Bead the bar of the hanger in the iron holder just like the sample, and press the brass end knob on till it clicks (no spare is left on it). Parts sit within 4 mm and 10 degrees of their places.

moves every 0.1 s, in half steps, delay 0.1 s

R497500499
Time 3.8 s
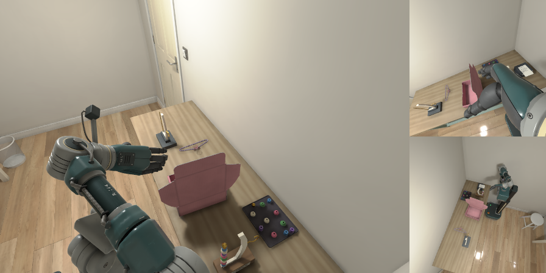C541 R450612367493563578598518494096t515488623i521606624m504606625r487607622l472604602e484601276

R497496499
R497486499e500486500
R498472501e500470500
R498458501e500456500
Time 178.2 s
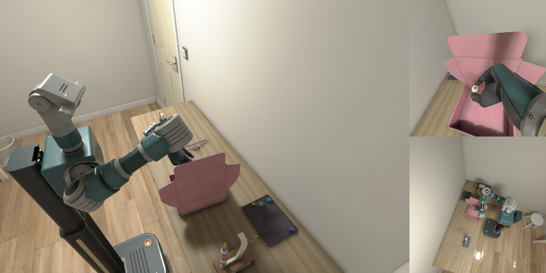C541 R478686428566571523532501405009t514530624i515564625m506545563r490543556l478542551e469610385

Rt503512497 B489530506
B486538508
B483545509
B481552510
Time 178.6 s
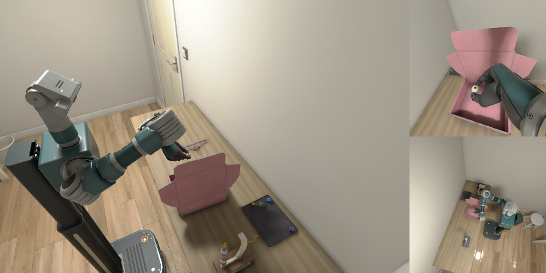C541 R470686437566571524533500406009t515530624i515564625m506545563r490543556l478542551e462610394

B478557512
B477563513
B475566514
B474569514
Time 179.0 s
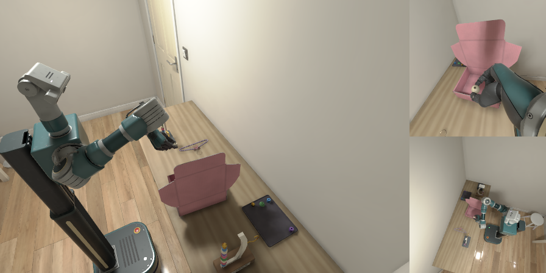C541 R451686457565571526536500407009t516530624i515563625m506545563r490543556l478542551e445610413

Rt500513497i502488497 B473571514
B473572514
B473571514
B473569514
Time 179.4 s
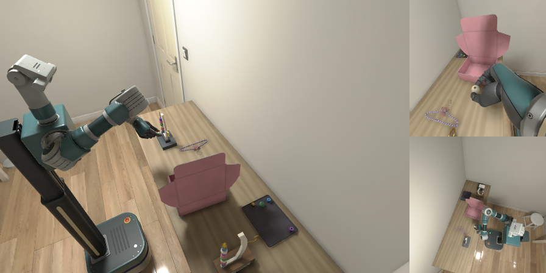C541 R423686484564571528540500408009t515531624i515564626m506545563r490543556l478542551e416610442

B475567514
B476563513
B478558512
B480552511
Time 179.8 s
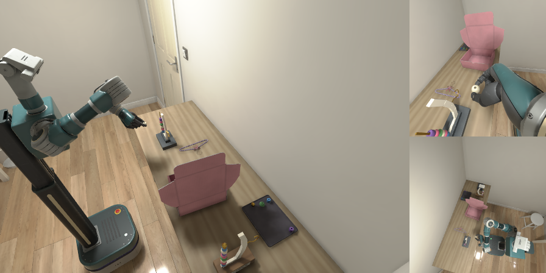C541 R401686503563571530543500410009t514531624i515564626m506545563r490543556l478542551e399610458

B483546509
B486538508
B489531506
B492522505
